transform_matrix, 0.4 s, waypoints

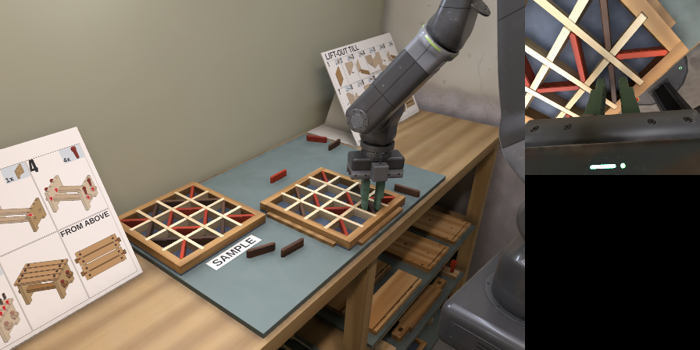R 420 -7 42, -1 0 -100, -63 -78 0, 18. Base. Camera -85 767 575, 66 -59 -46, -67 -74 -1
matrix: 0.778 -0.629 -0.005 0.420 -0.629 -0.778 0.005 -0.007 -0.007 0.000 -1.000 0.042; gripper: 0.018
base: 0.000 0.000 0.000

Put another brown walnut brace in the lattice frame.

matrix: 0.901 -0.433 -0.004 0.419 -0.433 -0.901 0.004 -0.046 -0.006 -0.001 -1.000 0.078
